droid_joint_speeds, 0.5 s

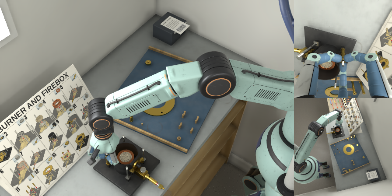R joints -45 56 57 -5 63 61, 469 466 79, 1 0 -100, 97 -25 1, 7, tips 0 -12 131, 10 5 132, -10 6 132. Torso joints 308. Base. Camera -48 901 1229, 39 -49 -78, -79 -61 0

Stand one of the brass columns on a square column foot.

[0.00, 0.00, 0.00, 0.00, 0.00, 0.00, 0.88, 0.000, -0.017, 0.005, 0.021, 0.014, 0.010, -0.019, 0.011, 0.007, 0.000, 0.000, 0.000, 0.000]
